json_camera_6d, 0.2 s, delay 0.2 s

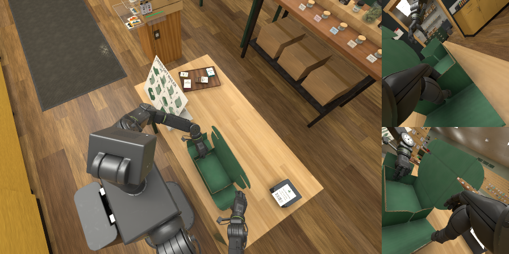R 226 376 1011, 3 11 99, 38 -92 9, 64, tips 12 1 104, 18 78 106, 3 77 105, -10 78 102, -23 78 91. L 62 186 1234, 6 60 80, -49 -68 55, 0, tips 11 -34 103, 21 -42 106, 5 -43 106, -9 -36 47, -18 -35 42. Base. Camera 1219, 1 -44 -90
{"right": {"position": [0.226, 0.376, 1.011], "rotation": [-0.923, -0.379, 0.072, 0.384, -0.919, 0.088], "gripper": 0.064, "thumb": [0.012, 0.001, 0.104], "index": [0.018, 0.078, 0.106], "middle": [0.003, 0.077, 0.105], "ring": [-0.010, 0.078, 0.102], "little": [-0.023, 0.078, 0.091]}, "left": {"position": [0.062, 0.186, 1.234], "rotation": [-0.871, 0.424, -0.248, -0.487, -0.681, 0.547], "gripper": 0.000, "thumb": [0.011, -0.034, 0.103], "index": [0.021, -0.042, 0.106], "middle": [0.005, -0.043, 0.106], "ring": [-0.009, -0.036, 0.047], "little": [-0.018, -0.035, 0.042]}, "base": [0.000, 0.000, 0.000]}

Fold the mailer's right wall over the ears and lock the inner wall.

{"right": {"position": [0.250, 0.419, 0.987], "rotation": [-0.553, -0.827, 0.104, 0.810, -0.563, -0.163], "gripper": 0.063, "thumb": [0.012, 0.001, 0.104], "index": [0.018, 0.077, 0.105], "middle": [0.003, 0.077, 0.105], "ring": [-0.010, 0.078, 0.102], "little": [-0.023, 0.079, 0.090]}, "left": {"position": [0.060, 0.189, 1.241], "rotation": [-0.872, 0.414, -0.262, -0.488, -0.685, 0.541], "gripper": 0.000, "thumb": [0.017, -0.065, 0.085], "index": [0.014, -0.023, 0.095], "middle": [0.004, -0.026, 0.094], "ring": [-0.009, -0.036, 0.047], "little": [-0.018, -0.035, 0.043]}, "base": [0.000, 0.000, 0.000]}
